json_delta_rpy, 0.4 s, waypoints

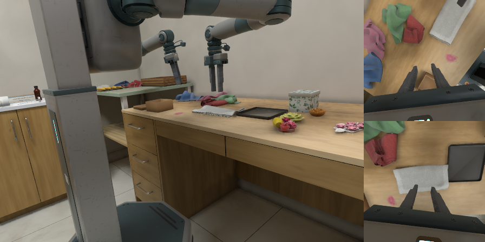R 525 -95 852, 0 0 -100, -18 -98 0, 44. L 513 187 892, 17 -8 -98, -76 -65 -8, 47. Base. Camera -282 -832 962, 60 77 -23, 77 -63 -9

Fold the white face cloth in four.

{"right": {"position": {"x": -1.7, "y": 118.0, "z": -69.6}, "rotation": {"roll": -6.6, "pitch": 1.5, "yaw": 12.5}, "grip": 0.37}, "left": {"position": {"x": 41.3, "y": 89.7, "z": -0.7}, "rotation": {"roll": 5.7, "pitch": 1.9, "yaw": -5.0}}}
